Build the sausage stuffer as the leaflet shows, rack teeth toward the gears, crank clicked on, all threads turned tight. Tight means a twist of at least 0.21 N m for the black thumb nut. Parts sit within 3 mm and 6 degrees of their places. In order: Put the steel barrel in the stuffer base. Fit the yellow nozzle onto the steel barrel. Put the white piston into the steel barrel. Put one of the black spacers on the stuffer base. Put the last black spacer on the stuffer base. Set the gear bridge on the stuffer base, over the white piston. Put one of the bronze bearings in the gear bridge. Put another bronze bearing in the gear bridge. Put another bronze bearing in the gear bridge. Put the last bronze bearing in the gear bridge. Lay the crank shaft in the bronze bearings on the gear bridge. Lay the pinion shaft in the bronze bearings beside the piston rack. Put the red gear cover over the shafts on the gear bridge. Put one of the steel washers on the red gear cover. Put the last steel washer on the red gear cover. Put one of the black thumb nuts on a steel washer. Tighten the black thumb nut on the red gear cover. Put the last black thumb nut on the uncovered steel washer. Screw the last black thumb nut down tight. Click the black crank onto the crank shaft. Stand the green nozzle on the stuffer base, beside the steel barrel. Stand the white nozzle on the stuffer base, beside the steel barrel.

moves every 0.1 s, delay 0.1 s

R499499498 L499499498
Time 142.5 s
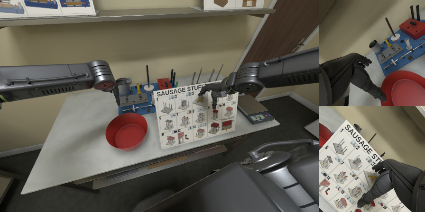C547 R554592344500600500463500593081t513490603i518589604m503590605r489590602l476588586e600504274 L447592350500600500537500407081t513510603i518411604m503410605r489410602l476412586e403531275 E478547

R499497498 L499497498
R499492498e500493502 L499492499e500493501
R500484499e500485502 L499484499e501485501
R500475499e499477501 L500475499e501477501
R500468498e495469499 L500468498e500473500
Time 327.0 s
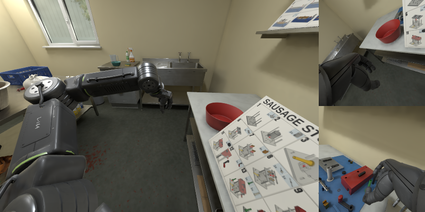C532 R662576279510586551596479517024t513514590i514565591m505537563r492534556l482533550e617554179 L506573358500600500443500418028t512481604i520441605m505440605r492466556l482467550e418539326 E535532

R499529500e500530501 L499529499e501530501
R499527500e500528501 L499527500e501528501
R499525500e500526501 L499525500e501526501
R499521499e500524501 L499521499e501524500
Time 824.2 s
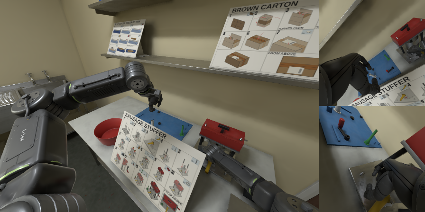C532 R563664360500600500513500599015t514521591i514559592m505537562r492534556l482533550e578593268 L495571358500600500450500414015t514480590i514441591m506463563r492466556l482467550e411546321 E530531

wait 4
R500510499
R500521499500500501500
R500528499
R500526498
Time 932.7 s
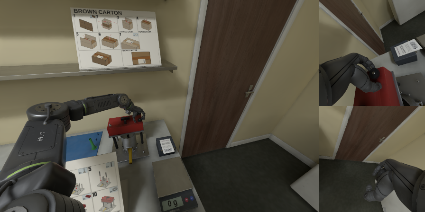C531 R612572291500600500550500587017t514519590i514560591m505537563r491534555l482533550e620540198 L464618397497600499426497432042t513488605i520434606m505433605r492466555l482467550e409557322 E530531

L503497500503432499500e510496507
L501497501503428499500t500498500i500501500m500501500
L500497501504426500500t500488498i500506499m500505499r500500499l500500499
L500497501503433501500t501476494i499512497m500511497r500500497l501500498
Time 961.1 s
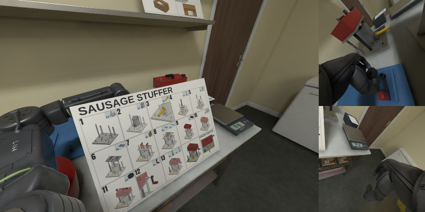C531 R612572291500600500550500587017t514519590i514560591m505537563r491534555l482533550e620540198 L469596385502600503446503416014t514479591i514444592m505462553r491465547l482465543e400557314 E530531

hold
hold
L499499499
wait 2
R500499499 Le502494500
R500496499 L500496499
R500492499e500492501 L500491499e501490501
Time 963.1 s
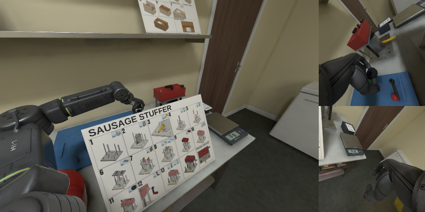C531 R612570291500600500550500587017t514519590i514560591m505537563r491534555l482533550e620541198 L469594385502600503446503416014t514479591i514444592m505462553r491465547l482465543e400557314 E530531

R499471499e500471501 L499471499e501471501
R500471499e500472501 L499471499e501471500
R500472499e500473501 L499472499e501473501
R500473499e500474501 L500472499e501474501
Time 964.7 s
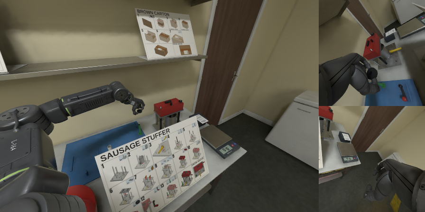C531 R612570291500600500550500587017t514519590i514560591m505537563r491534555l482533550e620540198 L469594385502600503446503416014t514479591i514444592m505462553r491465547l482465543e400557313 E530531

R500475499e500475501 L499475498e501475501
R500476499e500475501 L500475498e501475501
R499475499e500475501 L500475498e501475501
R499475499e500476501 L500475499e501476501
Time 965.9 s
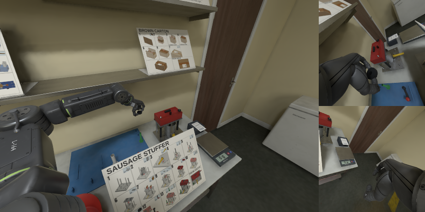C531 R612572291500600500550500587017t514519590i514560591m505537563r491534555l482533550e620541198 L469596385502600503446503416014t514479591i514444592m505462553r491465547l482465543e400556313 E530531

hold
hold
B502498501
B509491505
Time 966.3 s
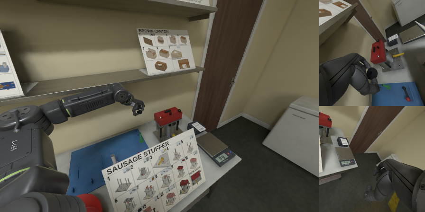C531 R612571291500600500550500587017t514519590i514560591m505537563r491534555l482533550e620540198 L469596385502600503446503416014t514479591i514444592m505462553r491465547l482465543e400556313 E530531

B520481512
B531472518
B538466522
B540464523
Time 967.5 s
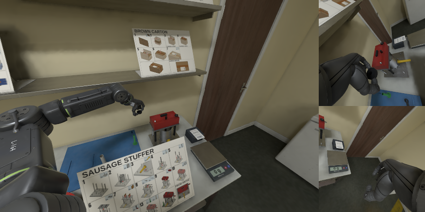C531 R612570291501600501550499587017t514519590i514560591m505537563r491534555l482533550e622540198 L470596385503600503446504416014t514479591i514444591m505462553r491465547l481465543e403556315 E530531

B542467523
B541467522
B534473519
B523481513
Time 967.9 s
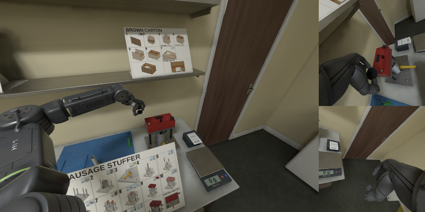C532 R611572291499600500550501587017t514519590i514560591m505537563r491534555l482533550e614540195 L468596385501600502446502416014t513479591i515444591m505462553r491464547l481465543e396556313 E530531

B511491506
B508494505
B516489510
B529479517
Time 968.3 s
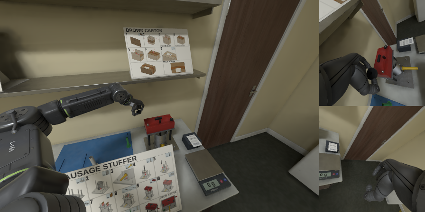C531 R611570291500600500550499587017t514519590i514560591m505537563r491534555l482533550e620540197 L469595385502600503446504416014t513479591i515444591m505462553r491464547l481465543e400556313 E530531

B539472523
B544469525
B542469524
B536474521
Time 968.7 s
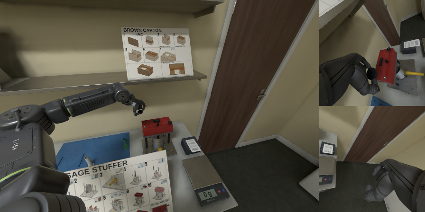C532 R612572291499600500550501587017t514519590i514560591m505537563r491534555l482533550e616540195 L469596385501600502446503416014t513479591i515444591m505462553r491464547l481465543e397556313 E530531

L490498495 B525482516
B512492508
Lt500494498i501509497
hold
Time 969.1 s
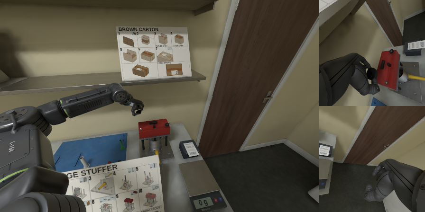C532 R610571290500600500550500587017t514519590i514560591m505537563r491534555l482533550e618540197 L468596384502600503446503416014t513479591i515444591m505462553r491464547l481465543e397556311 E530531

hold
hold
hold
hold
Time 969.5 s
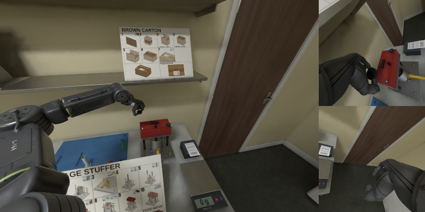C531 R612571291500600500550500587017t514519590i514560591m505537563r491534555l482533550e620540198 L469596385502600503446503416014t513479591i514444592m505462553r491464547l481465543e400556314 E530531

hold
hold
hold
hold
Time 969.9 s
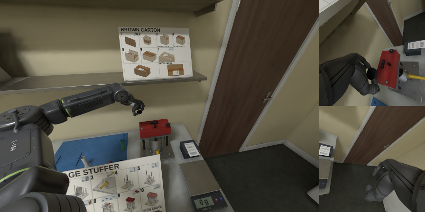C531 R611571291500600500550500587017t514519590i514560591m505537563r491534555l482533550e620540198 L469596385502600503446503416014t513479591i514444592m505462553r491464547l481465543e400556313 E530531

hold
L500510503
L499521506
L498535510
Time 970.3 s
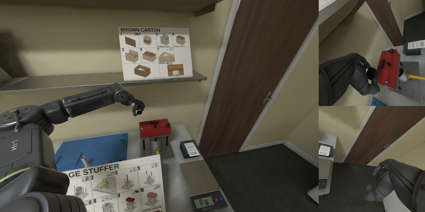C531 R612571291500600500550500587017t514519590i514560591m505537563r491534555l482533550e619540198 L469597385502600503446503416014t513479591i514444592m505462553r491464547l481465543e400556313 E530531

L497545513
L497551515
L498554516
L498554516
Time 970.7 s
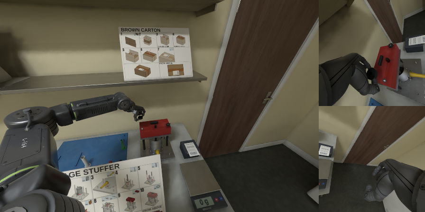C531 R612571291500600500550500587017t514519590i514560591m505537563r491534555l482533550e620540198 L468612390502600502446503416014t513479591i514444592m505462553r491464547l481465543e402558316 E530531

L498553516501501500500
L498547514e518509515
L498539511
L498525506
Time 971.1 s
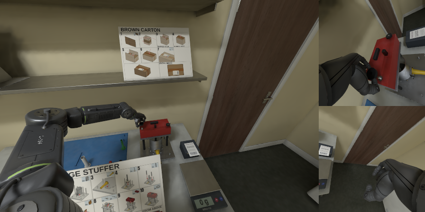C532 R612571291500600500550500587017t514519590i514560591m505537563r491534555l482533550e620540198 L468628395502600502445503416014t513479591i514444592m505462553r491464547l481465543e407561320 E530531

L499513502
L499504500
hold
hold
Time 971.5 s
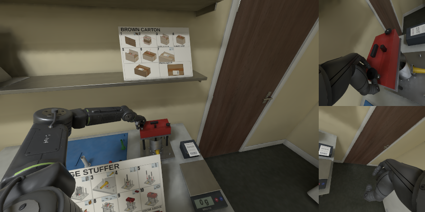C531 R611571291500600500550500587017t514519590i514560591m505537563r491534555l482533550e620540198 L467633397502600503446503416014t513479591i514444592m505462553r491464547l481465543e410563322 E530531

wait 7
L501501499499500500500
L501502500498500499500
L501504500
L500504499
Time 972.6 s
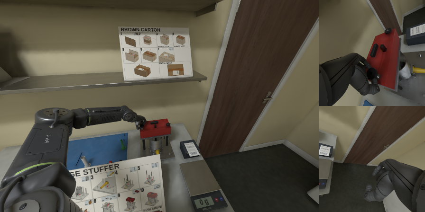C531 R612571291500600500550500587017t514519590i514560591m505537563r491534555l482533550e620540198 L468634397502600501446502416014t513479591i514444592m505462553r491464547l481465543e410563322 E530531

L500504499
L500504499t501494497
L500504499
L500504499
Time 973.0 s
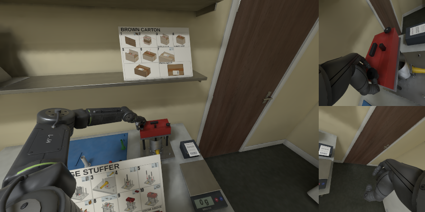C531 R611571291500600500550500587017t514519590i514560591m505537563r491534555l482533550e620540198 L468636397503600501446502416014t514479591i514444592m505462553r491464547l481465543e411563323 E530531

L500504498
L500504498
L500505498
L500504499
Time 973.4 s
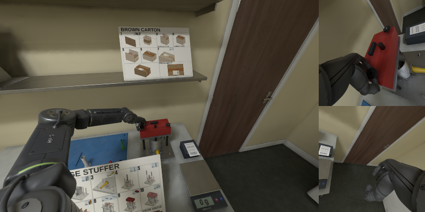C531 R612571291500600500550500587017t514519590i514560591m505537563r491534555l482533550e620540198 L468637397503600501446502416014t514479591i514444592m505462553r491464547l481465543e411564323 E530531

L500503499
L500499499
hold
hold
hold
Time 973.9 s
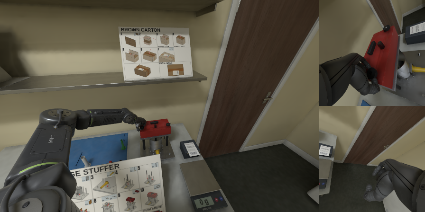C531 R612571291500600500550500587017t514519590i514560591m505537563r491534555l482533550e620540198 L468638397503600501446502416013t514479591i514444592m505462553r491464547l481465543e412564323 E530531

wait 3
L501499498500501500500
L500500498500504500500
L500500498500516500500
L500500499500530501500
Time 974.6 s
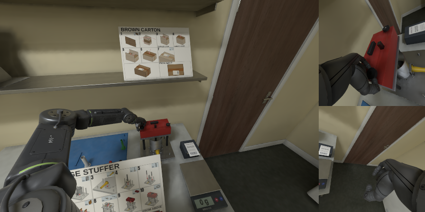C531 R612571291500600500550500587017t514519590i514560591m505537563r491534555l482533550e620540198 L468638397503600501443502418013t514479591i514444592m505462553r491464547l481465543e412564323 E530531

L500500499501542501500
L500499499502550500500
L500499498502554499500
L500499498502555498500t499495498i502508496
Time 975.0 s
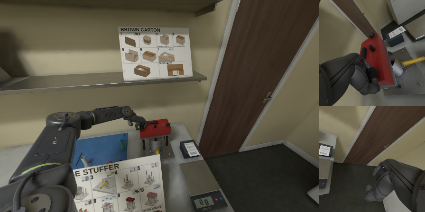C531 R611571291500600500550500587017t514519590i514560591m505537563r491534555l482533550e619540198 L467638397501600500413500450013t515479590i514444592m505462553r491464547l481465543e414568324 E530531

L500499498501544498500t500498499i501504498
L500499497501527498500t500501500i500501500
Li499500500
Lt499502500i500499500
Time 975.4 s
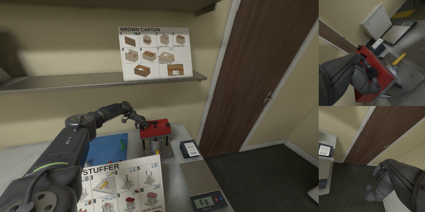C532 R611571291500600500550500587017t514519590i514560591m505537563r491534555l482533550e619540197 L467638397503600501400503493015t515480591i514442592m505462553r491464547l481465543e424574329 E530531

Lt499503500i500498500
Lt499505500i500497500
Lt499505500i499493499m500501504r500500501l501502502
Lm500500505r500502505l501503503
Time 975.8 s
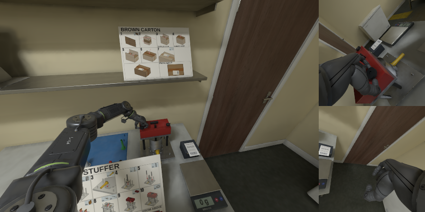C531 R611571291500600500550500587017t514519590i514560591m505537563r491534555l482533550e620540198 L468638397503600501400503495020t514484591i514439592m505462553r491464547l481465543e425574329 E530531

Li499497499m500500505r500501504l500501503
Lm500500505l500501502
Li500501500m500501504r500500502
Lm500501503l500500501
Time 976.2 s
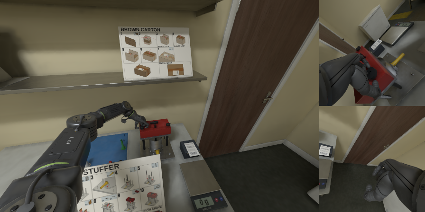C532 R611571291500600500550500587017t514519590i514560591m505537563r491534555l482533550e620540198 L468638397503600501400503495025t514486591i513435591m505463560r491465551l482467546e425574329 E530531

Lr500500502l501500501
Lr500500502l501500501
Ll501500501
Lr500500502l500500501
L500498499l500500501
L500494498500500501500l500500501
L500490498499500502500r500501501l500500502
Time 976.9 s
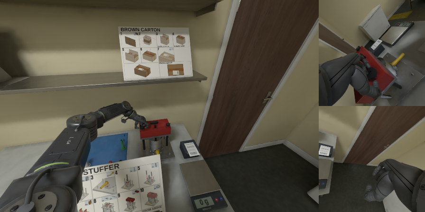C532 R611571291500600500550500587017t514519590i514560591m505537563r491534555l482533550e620540198 L468638397503600501400503495024t514486591i513435591m505464562r492466555l482467548e425574329 E530531

L500486497
L500486497499500502500
hold
hold
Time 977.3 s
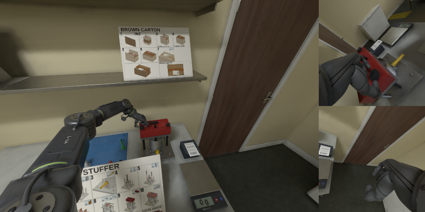C532 R611571291500600500550500587017t514519590i514560591m505537563r491534555l482533550e620540198 L468634397501600500400501495024t514486591i513435591m505464562r492467556l482467550e424572329 E530531

hold
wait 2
Lt500501502i500499503m500500502
Lt500505508i501492510m499498514
Lt501513513i503483513m499488531
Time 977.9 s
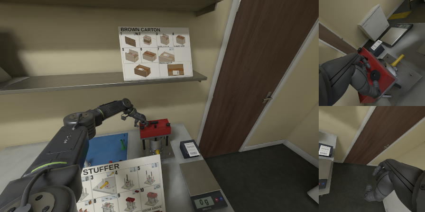C532 R611571291500600500550500587017t514519590i514560591m505537563r491534555l482533550e620540198 L468633396500600500400500495025t514487592i513434594m505464563r492467556l482467550e424572329 E530531

Lt501520511i503480509m500462539
Lt501518505i505486503m501451528
Lt498510500i505494499
Lt498505499m501469503
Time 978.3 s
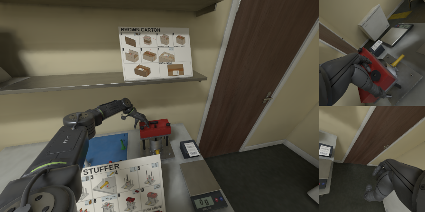C531 R611571291500600500550500587017t514519590i514560591m505537563r491534555l482533550e620540198 L468633397500600500400500495076t515508604i518412605m505427606r492467556l482467550e424572329 E530531

Lm500490499
Li500499500m500497499
L500498498
hold
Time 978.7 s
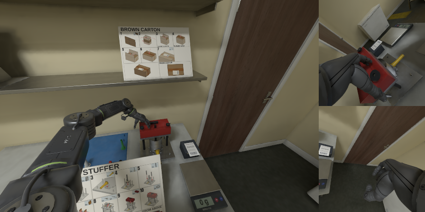C532 R611571291500600500550500587017t514519590i514560591m505537563r491534555l482533550e619540198 L468633396500600499400500495081t513511603i520410604m505410605r492467556l482467550e424572329 E530531

Lt500496501i500504501m500501500
L500499499500484501500t500489501i500510501m500507500e487492495
L499500500500461501500t500484501i500514501m500512500
L499499499500445501500t500487500i500512500m500512500
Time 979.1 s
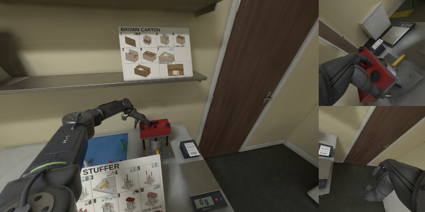C532 R611571291500600500550500587017t514519590i514560591m505537563r491534555l482533550e619540198 L468633397499600500401499486074t513503604i520418605m505415605r492467556l482467550e423571329 E530531

L499498497501440499500t500488500i500511500m500512500
L501497496502442498500t500493500i500511500m500512500
L503498496502444498500t500492500i500505500m500511500
L504498497501446498500i500505500m500505500
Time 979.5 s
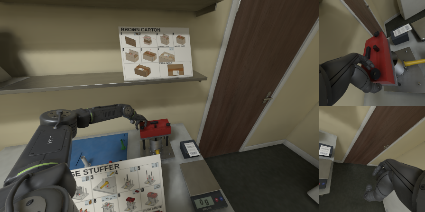C531 R612571291500600500550500587017t514519590i514560591m505537563r491534555l482533550e620540198 L467633397498600499429497429045t513490604i520433606m505430605r492467556l482467550e412565324 E530531

L503498499502443498500t500499500i500501500m500501500
L501498500502437499500t500495500i500504500m500502500r500500499l501500499
L500498501502430500500t500501500i500501500m500501500l501500500
L500497501502426501500t500495499i500504499m500503499l500500499e540502523
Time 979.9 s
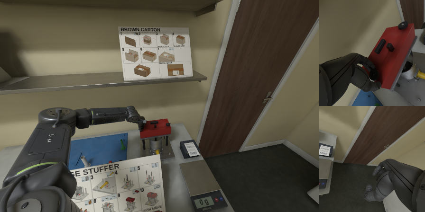C532 R612571291500600500550500587017t514519590i514560591m505537563r491534555l482533550e620540198 L467634396500600497486497401037t513485605i520436606m505435605r492467556l482467550e412563323 E530531

L500497500502433501500t500501500i500499500m500501500l500500501
L500498500502454502500i500499500
hold
L499501498
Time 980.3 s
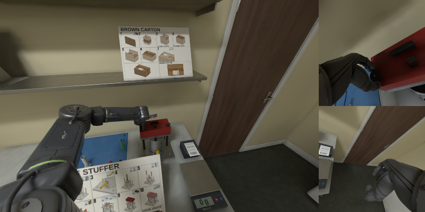C532 R611571291500600500550500587017t514519590i514560591m505537563r491534555l482533550e619540198 L467633397501600500550499414036t513485604i520436605m505436605r492467555l482467550e422564329 E530531

hold
hold
hold
hold
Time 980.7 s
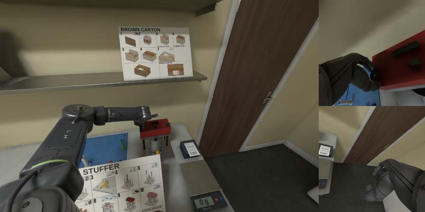C531 R611571291500600500550500587017t514519590i514560591m505537563r491534555l482533550e620540198 L468633396500600500554500416036t513485604i520436605m505436605r492467555l482467551e425564330 E530531

Lt500498500i500502500m500502500
L500499499500501500500t500495500i500505500m500505500
Li500505500m500505500
L499499499500505500500t500495500i500505500m500505500
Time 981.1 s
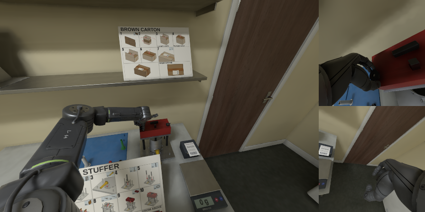C532 R611571291500600500550500587017t514519590i514560591m505537563r491534555l482533550e619540198 L468633396500600500554500416031t513482605i520439605m505439605r492467555l482467551e424564330 E530531

L499500499500524500500t500496500i500505500m500505500
L499500499500546500500t500496500e470496485
L499500498500563499500t500494499i500502499m500502499l500500499
L499500497500570499500t500487496i499504498m500504498r500500498l500500498
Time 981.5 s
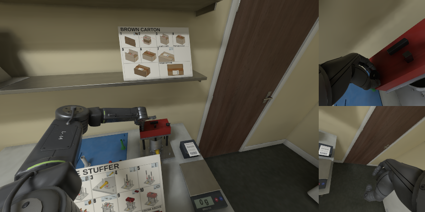C531 R611571291500600500550500587017t514519590i514560591m505537563r491534555l482533550e619540198 L468634397499600499527499404024t514480605i520444606m505443605r492467555l482467551e420564328 E530531

L499500498500568499500t500482495i499507498m500507497l501500498
L498499499501563499500t500485495i499509498r500500497l501500498
L498499500501558498500t500486496i499510498m500510497l501500498
L499498500502556498500r500500498
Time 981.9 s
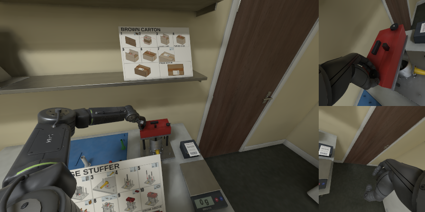C531 R612571291500600500550500587017t514519590i514560591m505537563r491534555l482533550e620540198 L468634396498600498454497411021t514477604i520443605m505442605r492467553l483467548e412563323 E530531

L499498501502555498500r500500498l500500498
L499498501501559498500
L499499500500565498500r500500498l500500498
L500499499500556497500t498485495r500500498
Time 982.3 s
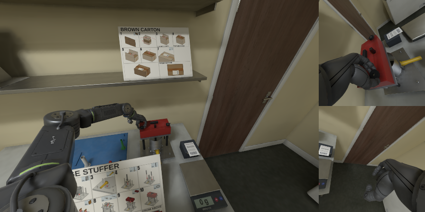C531 R611571291500600500550500587017t514519590i514560591m505537563r491534555l482533550e619540198 L467634397497600499411497455022t515477604i521443605m505443605r492467551l482467546e413567325 E530531

L501499499500537496500
Lt497485495r500499498l500499498
hold
hold
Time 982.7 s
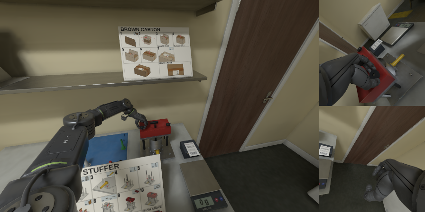C532 R611571291500600500550500587017t514519590i514560591m505537563r491534555l482533550e619540198 L468634396500600500400500494022t515478604i520444605m505443605r492466548l482467544e424572329 E530531

L500498499
Lt499489497i499506498m500506498r500499500l500499500
L500498500t500497499i500502499m500502499r500499500l500499500
L500498501500494500500t500501500i500499500m500499500r500501500l500501500
L500499501500474501500t500501500i500498500m500499500r500501500l500501500
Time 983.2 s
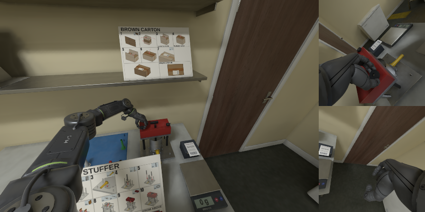C531 R611571291500600500550500587017t514519590i514560591m505537563r491534555l482533550e619540198 L468634397500600499400500495023t514478604i521444605m506443605r492465548l482465543e424572329 E530531

L499499500501453501500t499501500i500498500m500498500
L499499499501442500500t499501500i500498500m500497500e462481482
L500498497501441499500t499506500i499494500m500494500r500500501l500500501
L501498496501444498500t499507500i499491500m500493500r500500504l500500503
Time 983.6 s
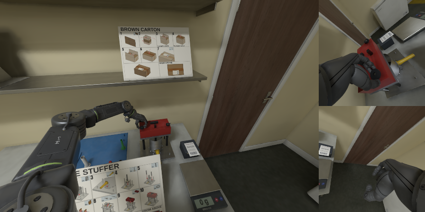C532 R611571291500600500550500587017t514519590i514560591m505537563r491534555l482533550e619540198 L467634397497600499410497456027t514480604i521440605m506441605r492466548l482466543e416569325 E530531

L503498496501445498500t499506500i499494500
L503498498502445498500l501501505
L502498499502441499500r500500502
L501498501502434500500t499498500i500501500m500501500r500500504l501500503
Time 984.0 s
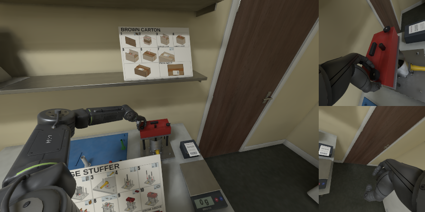C531 R612571291500600500550500587017t514519590i514560591m505537563r491534555l482533550e620540198 L468634396499600498452497412041t513487604i520433605m506434605r492466551l482467547e411564323 E530531

L500497501503429500500t500497500
L500497501503426501500t500492499i500504499m500503499r500499501l500499500
L500498500502441501500t500498500i500503500m500503500r500500501l500500501
Lt500496500i500508500m500505500
